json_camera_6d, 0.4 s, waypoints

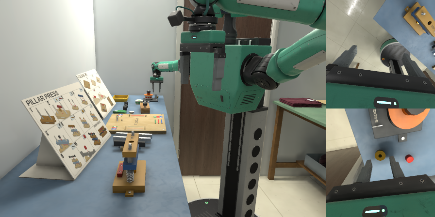R -56 -152 2112, -2 97 23, -100 -1 -5, 43. L 90 -65 610, -2 97 24, -54 -22 82, 110. Base. Camera 431, 2 -97 -24
{"right": {"position": [-0.056, -0.152, 2.112], "rotation": [0.049, 0.235, -0.971, -0.999, -0.007, -0.052], "gripper": 0.043}, "left": {"position": [0.090, -0.065, 0.610], "rotation": [-0.844, 0.116, -0.523, -0.536, -0.215, 0.817], "gripper": 0.110}, "base": [0.000, 0.000, 0.000]}

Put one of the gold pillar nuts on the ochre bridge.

{"right": {"position": [-0.055, -0.103, 2.126], "rotation": [0.049, 0.235, -0.971, -0.999, -0.007, -0.052], "gripper": 0.043}, "left": {"position": [0.090, -0.066, 0.610], "rotation": [-0.844, 0.116, -0.523, -0.535, -0.216, 0.817], "gripper": 0.110}, "base": [0.000, 0.000, 0.000]}
